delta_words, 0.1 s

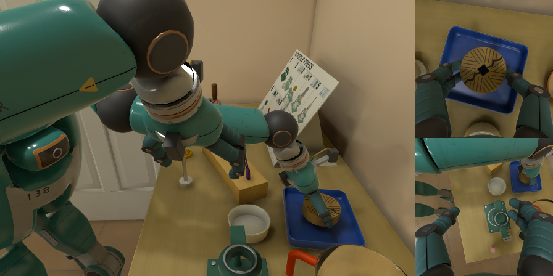R -23 230 340, 10 86 50, 98 0 -20, 89, tips 0 -54 146, 12 53 147, -12 53 147. L 232 450 470, 47 88 4, 6 1 -100, 71, tips 0 44 145, 12 -45 147, -12 -44 147. Base. Camera 1281, -2 49 87, 100 5 0

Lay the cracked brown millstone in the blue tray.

R right 0 open 1t500499500i500500500m500500500 L down 13 tipaway 0 close 15t500470493i500526496m500523496 B500500500
